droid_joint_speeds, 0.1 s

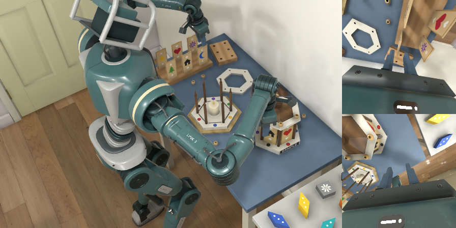R joints 108 89 -94 118 -83 102 -126, 340 -412 242, 0 0 -100, -42 -91 0, 36. L joints 87 45 -89 99 -99 85 -128, 504 197 160, 14 -1 -99, 6 100 0, 25. Torso joints 405. Base. Camera -323 -1111 1413, 28 61 -74, 84 -53 -12

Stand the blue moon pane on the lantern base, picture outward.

[0.00, 0.00, 0.00, -0.01, 0.00, 0.00, -0.01, 0.67, -0.20, -0.01, -0.09, -0.03, -0.18, -0.21, 0.02, 0.77, 0.000, 0.000, 0.000, 0.00]
